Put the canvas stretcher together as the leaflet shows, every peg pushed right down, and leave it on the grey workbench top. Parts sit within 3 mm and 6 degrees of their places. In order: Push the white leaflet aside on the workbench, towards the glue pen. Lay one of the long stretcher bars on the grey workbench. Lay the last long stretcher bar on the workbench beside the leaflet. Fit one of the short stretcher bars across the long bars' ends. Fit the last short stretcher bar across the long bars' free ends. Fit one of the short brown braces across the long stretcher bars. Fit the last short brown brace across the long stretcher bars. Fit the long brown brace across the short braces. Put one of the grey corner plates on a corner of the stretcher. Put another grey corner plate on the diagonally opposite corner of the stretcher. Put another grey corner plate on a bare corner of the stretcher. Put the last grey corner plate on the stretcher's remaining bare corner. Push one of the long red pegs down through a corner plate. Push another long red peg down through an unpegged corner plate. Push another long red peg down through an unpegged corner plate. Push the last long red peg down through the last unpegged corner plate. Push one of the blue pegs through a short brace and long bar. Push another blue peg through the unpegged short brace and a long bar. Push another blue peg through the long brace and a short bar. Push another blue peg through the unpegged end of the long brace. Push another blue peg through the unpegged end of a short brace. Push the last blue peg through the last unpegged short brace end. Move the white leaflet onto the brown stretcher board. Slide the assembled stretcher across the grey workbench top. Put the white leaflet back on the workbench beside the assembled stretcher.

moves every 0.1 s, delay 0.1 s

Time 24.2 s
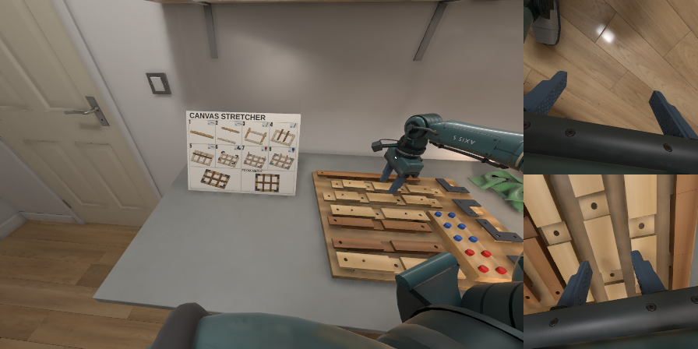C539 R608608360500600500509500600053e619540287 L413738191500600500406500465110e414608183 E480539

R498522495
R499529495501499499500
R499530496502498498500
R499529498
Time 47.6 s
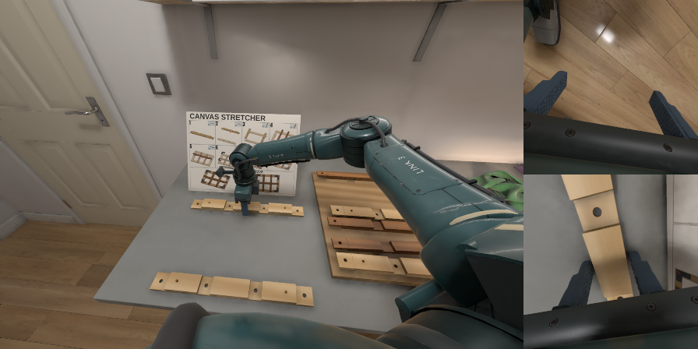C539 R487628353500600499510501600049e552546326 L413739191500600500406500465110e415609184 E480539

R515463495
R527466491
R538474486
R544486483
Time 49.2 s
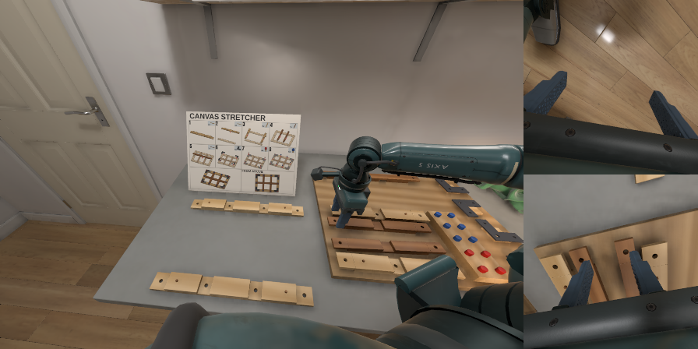C539 R558610326500600499510501600049e618540289 L413739191500600500406500465110e415609184 E480539

R548500481
R547500479
R545500477e511518444
R543501473e506518443
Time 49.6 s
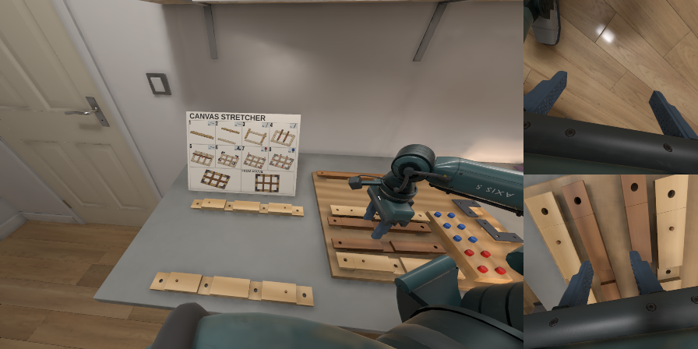C539 R578609318500600499510501600049e627546266 L413739191500600500406500465110e415609184 E480539

R540501468e501515441
R535501466e497511443
R528503467e494506448
R520509474e493503463
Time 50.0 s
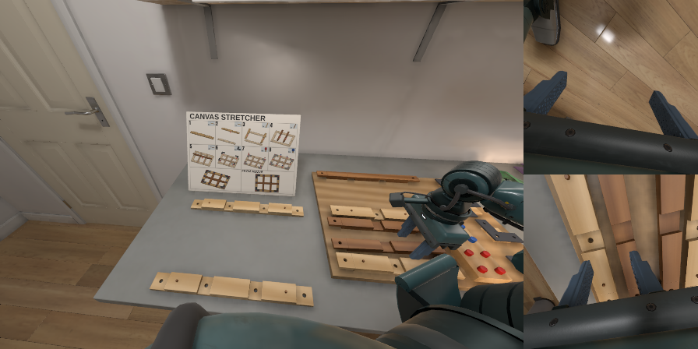C539 R594610304500600499510501600049e628553240 L413739191500600500406500465110e415609184 E480539

R511514485
R504513494
R501507498
hold
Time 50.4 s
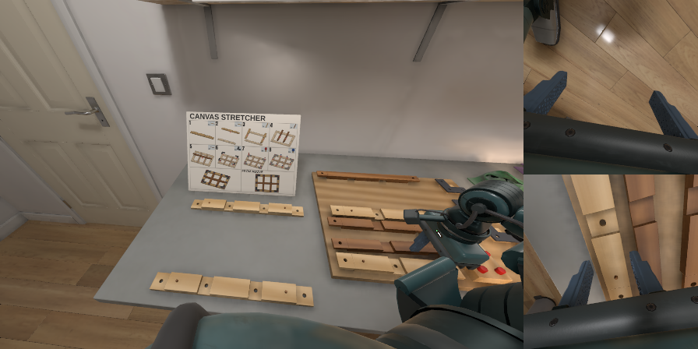C539 R598615298500600499510501600049e626554229 L413739191500600500406500465110e415609184 E480539

hold
hold
R500505500
R500511500
R501515500
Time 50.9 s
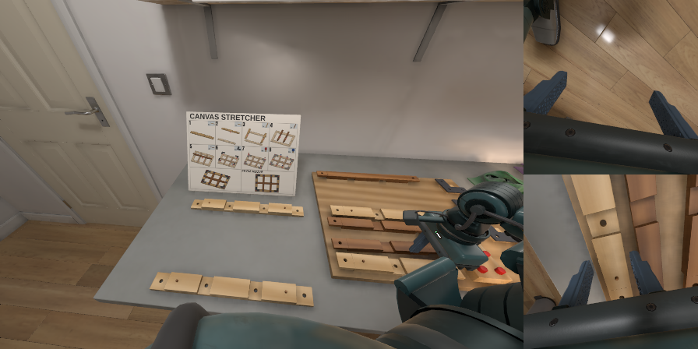C539 R598616298500600499510501600049e626554229 L413739191500600500406500465110e415609184 E480539

R501515501e500503502
R500514500
R500512500
R500507500
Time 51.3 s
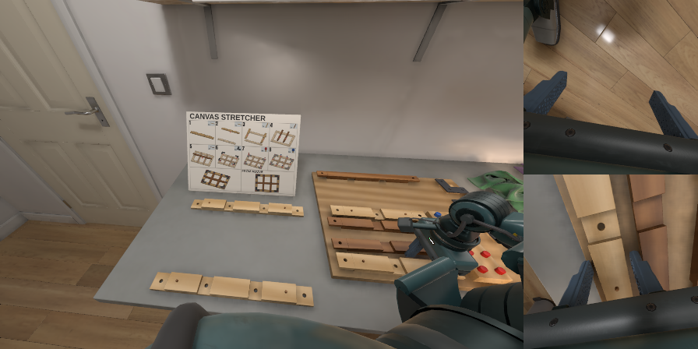C539 R598622298500600499510501600049e626554230 L413739191500600500406500465110e415609184 E480539

R500502500
hold
hold
R500500500500500500460
R500500500500500500460
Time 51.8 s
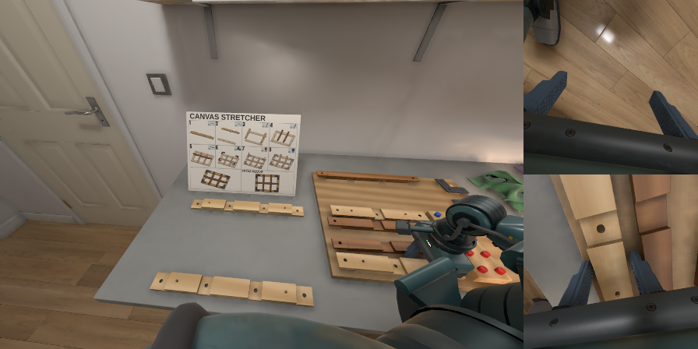C539 R598624298500600499510501600049e626554230 L413739191500600500406500465110e415609184 E480539

R500500500500500500460
R500500500500500500490
R500493500500500500490
R500481500500500500490
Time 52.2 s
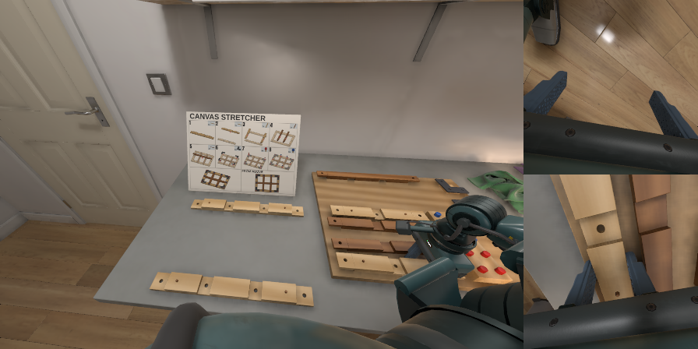C539 R598624298500600499510501600039e626554230 L413739191500600500406500465110e415609184 E480539

R496473504500495500500e501499501
R489474512500488501500e503500515
R483481520500483501500e505498530
R480490524499481500500e507495537
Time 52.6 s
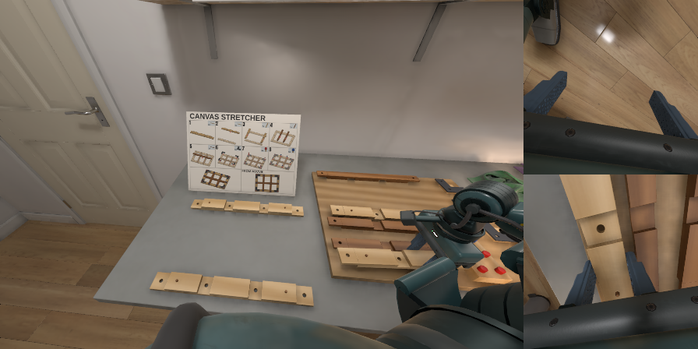C539 R596614300500600499501501600039e627553232 L413739191500600500406500465110e415609184 E480539

R478496525500481500500e504495541
R476499524500481500500
R474499521500481501500
R471500518500481501500
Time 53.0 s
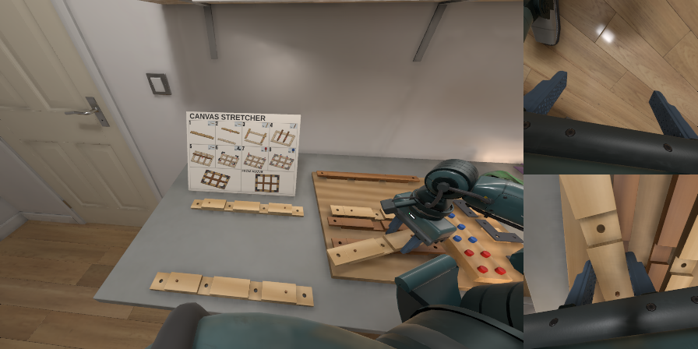C539 R587612310500600498473502596039e629551249 L413739191500600500406500465110e415609184 E480539

R470500516500481501500
R469500514500481501500
R468500512500481500500
R468500510500481500500
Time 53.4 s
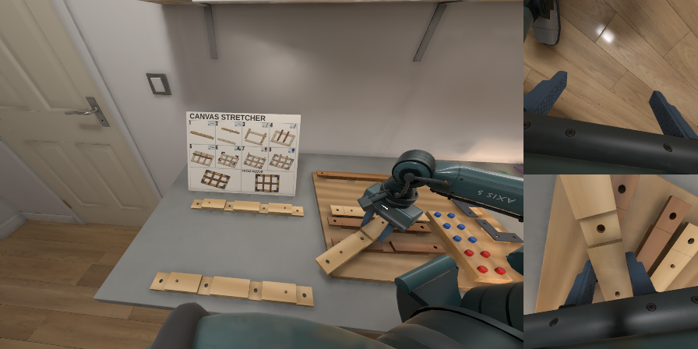C539 R575612318500600498447501585039e627546266 L413739191500600500406500465110e415609184 E480539

R467499508500482501500
R467499507500481501500
R467499506500481501500
R466500506500481501500
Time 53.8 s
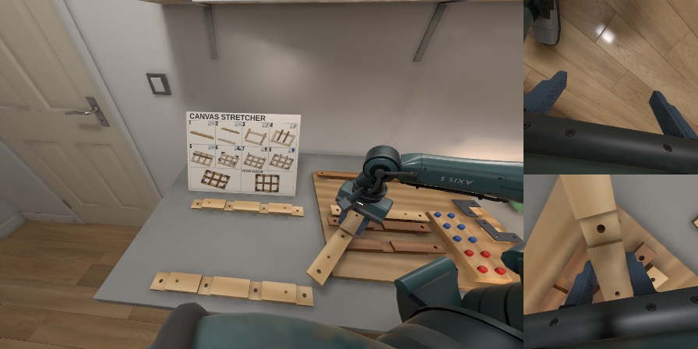C539 R561612322500600498425501567039e622542282 L413739191500600500406500465110e415609184 E480539

R467500506500482500500e478489533
R467501506500481500500e476489533
R467502507500481501500e475491530
R467504506500481501500
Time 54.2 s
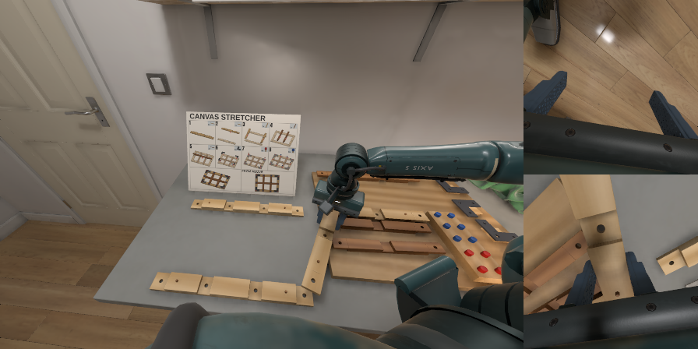C539 R546612324501600498410501543039e613538297 L413739191500600500406500465110e415609184 E480539

R469508506500481500500
R471514505500481500500
R479519504500486501500
R489520502500493501500
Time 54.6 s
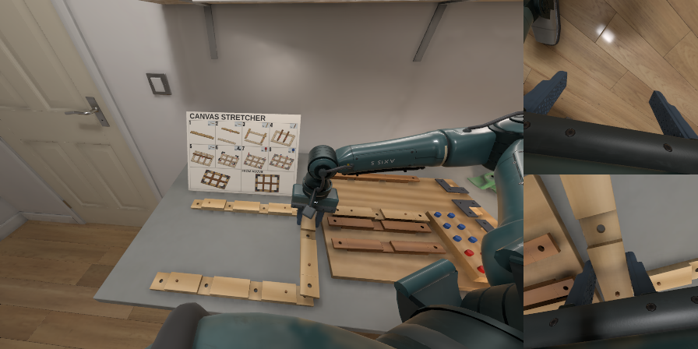C539 R533616327501600498401501516039e601537309 L413739191500600500406500465110e415609184 E480539

R497516500
hold
hold
hold
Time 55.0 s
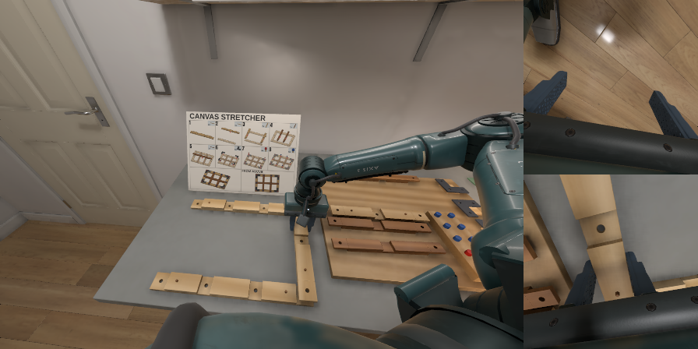C539 R530622327500600498400500509039e597539311 L413739191500600500406500465110e415609184 E480539

R501500500
R501501500
R500505500499501500500
R500509500498501499500
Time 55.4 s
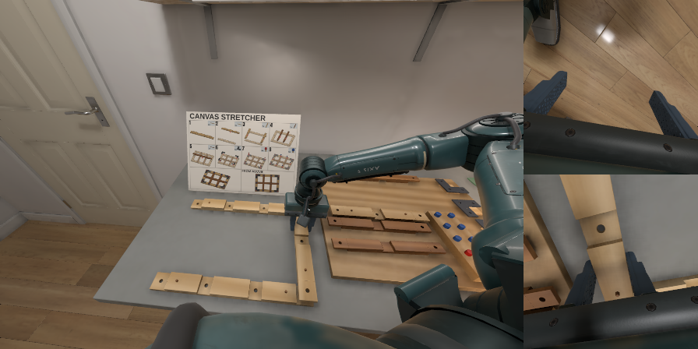C539 R530623327500600498400500510039e597539311 L413739191500600500406500465110e415609184 E480539

R500509500
R500507500
R501504501
R501502502
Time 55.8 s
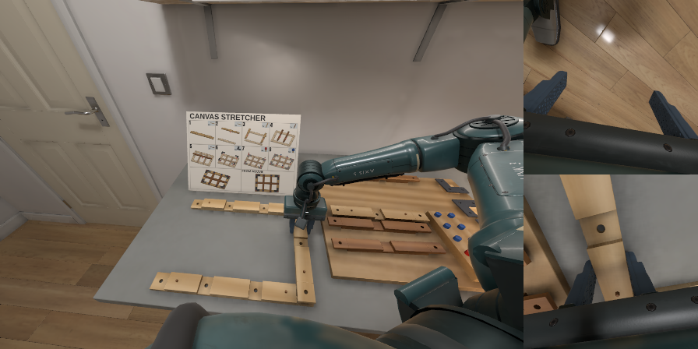C539 R530626327501600496401501510039e596540312 L413739191500600500406500465110e415609184 E480539

R500502501501500500500
R499503500
R499504500502500500500
R499504500502500500500
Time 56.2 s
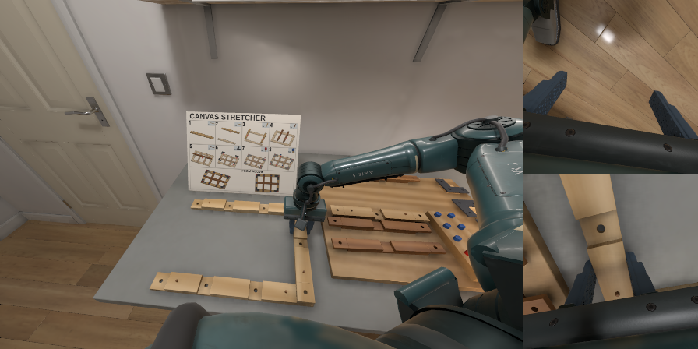C539 R530627328501600498401501510039e596541312 L413739191500600500406500465110e415609184 E480539

hold
hold
hold
R500500500500500500512
hold
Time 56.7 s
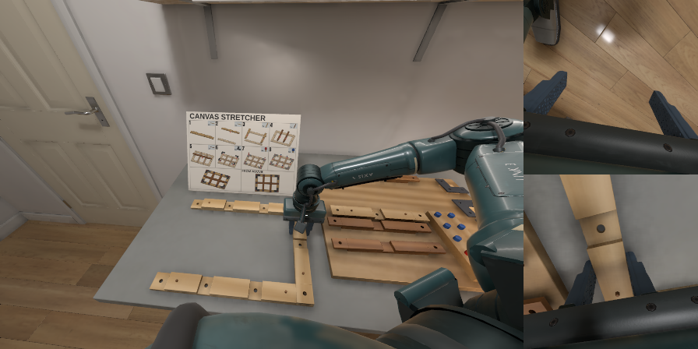C539 R530628328501600499401501510039e595541313 L413739191500600500406500465110e415609184 E480539

hold
hold
R500494500
R500483500
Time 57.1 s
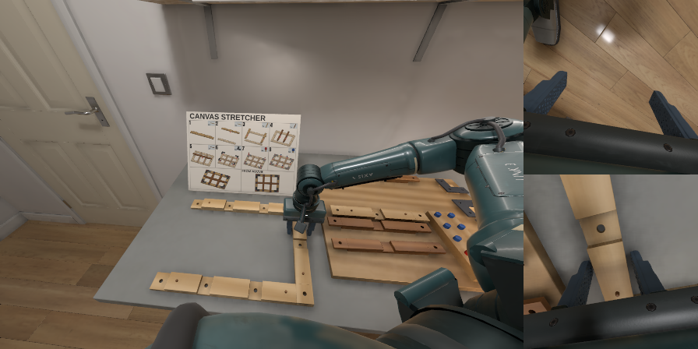C539 R530628328501600499401501510051e595541313 L413739191500600500406500465110e415609184 E480539

R505472501e509486493
R514464503
R526466505
R537476507
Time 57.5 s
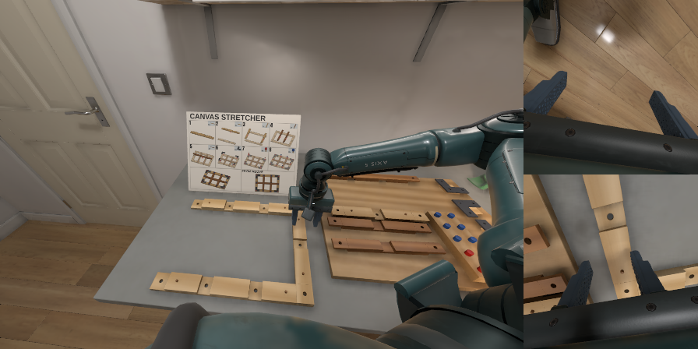C539 R534615329501600499401501510051e600537309 L413739191500600500406500465110e415609184 E480539

R544486509
R548493510
R550497510
R549500510500500500500
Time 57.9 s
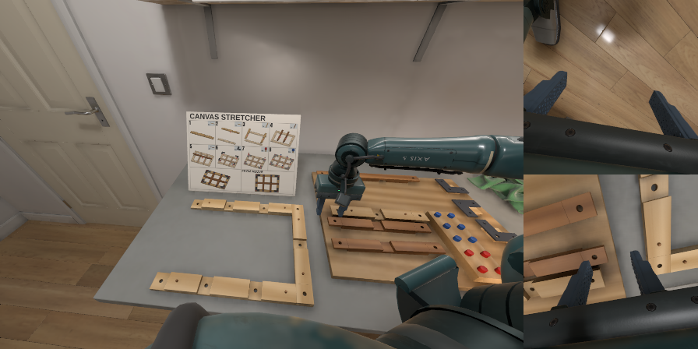C539 R553610332500600499400500510051e613538296 L413739191500600500406500465110e415609184 E480539

R548500510
R549500510
R549501510
R549502510
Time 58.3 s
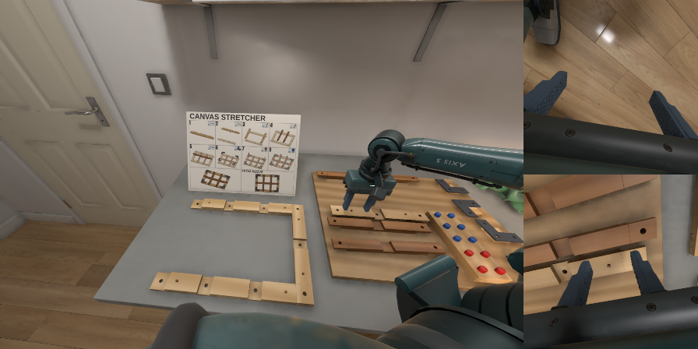C539 R574610337500600499400500510051e622542282 L413739191500600500406500465110e415609184 E480539

R547502509
R542504508
R531507506
R516513504
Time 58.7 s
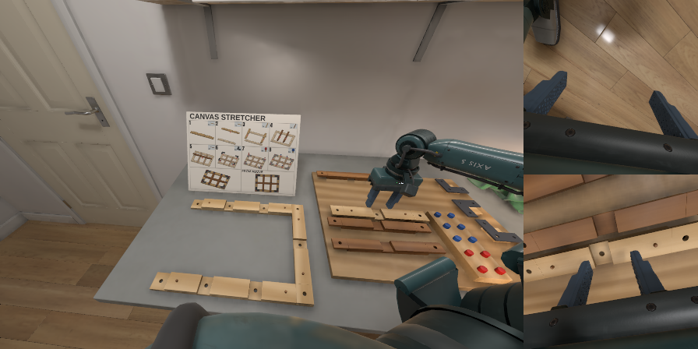C539 R593611340500600499400500510051e625544274 L413739191500600500406500465110e415609184 E480539

R506513501
R501506501
hold
hold
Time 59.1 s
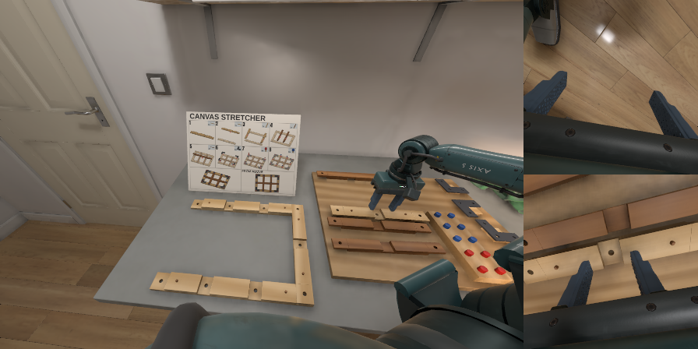C539 R596615341500600499400500510051e625544274 L413739191500600500406500465110e415609184 E480539

R500500500500500500460
R500500500500500500460
R500500500500500500460
R499500500500500500460
hold
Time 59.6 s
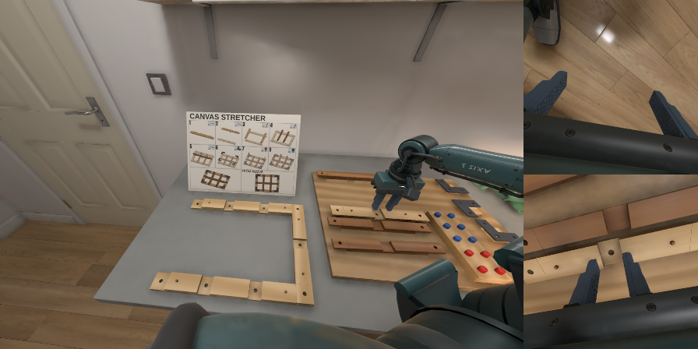C539 R596615341500600499400500510032e625544274 L413739191500600500406500465110e415609184 E480539

R500500500
hold
hold
R500500499
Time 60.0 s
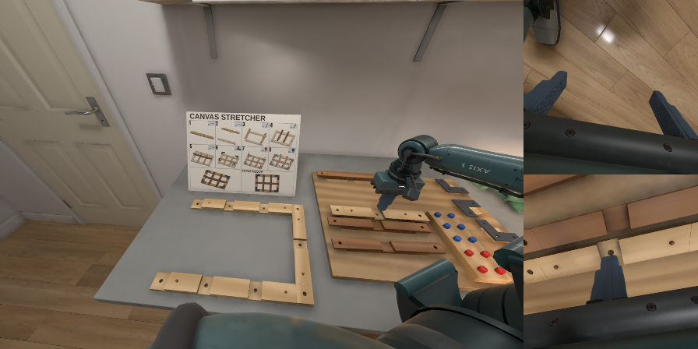C539 R596615341500600499400500510000e625544274 L413739191500600500406500465110e415609184 E480539

R500502498
R500504497
R500504498
hold
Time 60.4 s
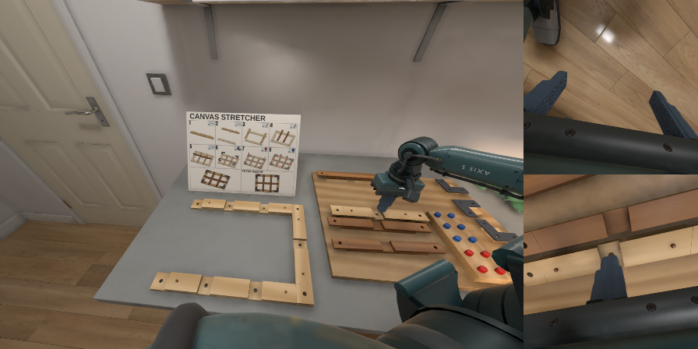C539 R596616340500600499400500510000e625544274 L413739191500600500406500465110e415609184 E480539

hold
hold
R500507500
R500515500
R500516500
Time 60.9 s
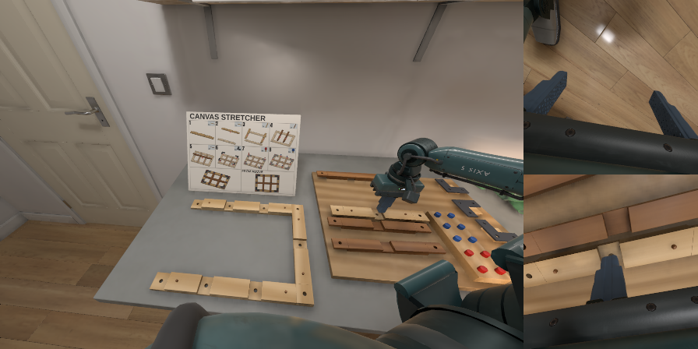C539 R596617340500600499400500510000e625544274 L413739191500600500406500465110e415609184 E480539

R500512500
R500509500
R500506500
R500505500
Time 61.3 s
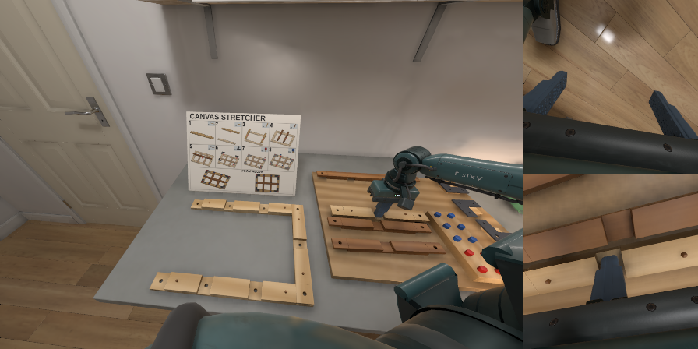C539 R596623340500600499400500510000e625544275 L413739191500600500406500465110e415609184 E480539

hold
R500506503
R500506506
R501506509
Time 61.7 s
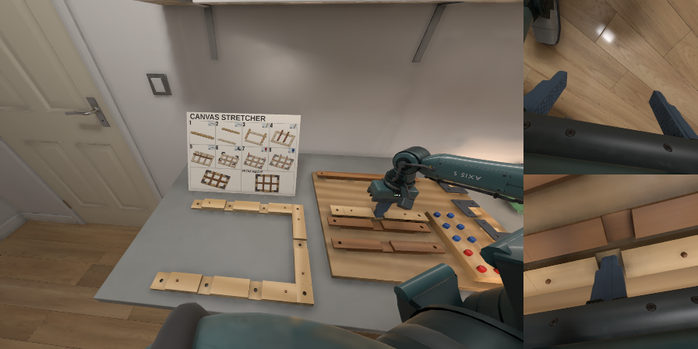C539 R596623341500600499400500510000e625544276 L413739191500600500406500465110e415609185 E480539

R501506509
hold
R502504503
R502499503
